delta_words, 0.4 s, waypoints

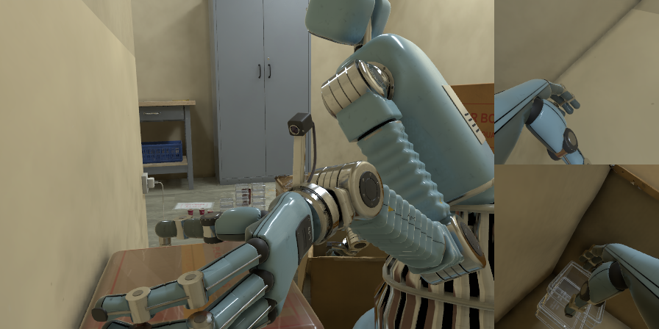R 314 670 1398, -16 98 -13, -5 12 99, 95, tips 14 69 129, 27 182 113, 7 179 123, -13 175 117, -35 168 90. L -80 128 290, -99 9 6, 5 -11 99, 108, tips 16 -23 126, 25 -155 127, 7 -155 127, -11 -156 122, -28 -156 103. Camera 795, 0 17 99, 100 3 0

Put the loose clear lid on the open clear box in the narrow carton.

R right 4 down 1 near 6 tipaway 0 close 15t500505499i500500500m500497502r500497502l500500500 L right 0
